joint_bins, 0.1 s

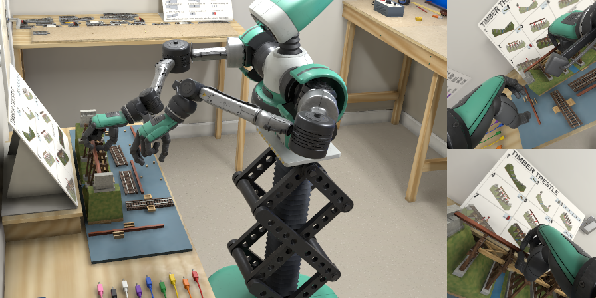R joints 92 15 -94 84 26 -69 87, 642 50 147, 41 3 -91, 91 -2 41, 0, tips 18 36 106, 19 55 109, 7 45 63, -10 43 56, -22 42 51. L joints 111 68 -95 118 70 -72 54, 505 231 202, 0 -1 -100, -100 0 0, 38, tips 15 -20 124, 24 -73 125, 6 -73 125, -10 -40 66, -21 -39 59. Torso joints 272. Base. Camera 777 1657 981, -28 -84 -46, -96 29 6

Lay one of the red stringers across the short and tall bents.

129 127 131 124 137 128 122 0 128 128 128 128 128 128 128 128 128 128 128 128 128 128 128 128 128 128 128 128 128 128 102 128 128 128 128 128 128 128 128 128 128 128 128 128 128 128 128 128 128 128
